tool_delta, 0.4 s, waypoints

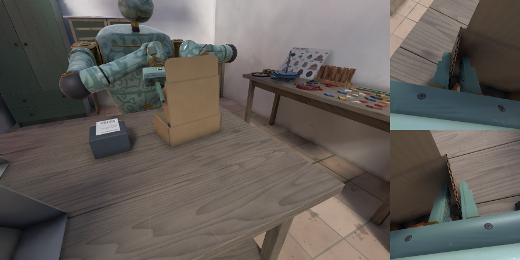R -100 189 574, 30 61 -73, -93 0 -38, 16. L 72 191 673, 48 62 -62, -78 -1 -62, 16. Base. Camera 365, -1 48 88, 100 1 0

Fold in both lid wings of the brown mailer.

R501498499492501505499 L501503498507500495499 B500500500
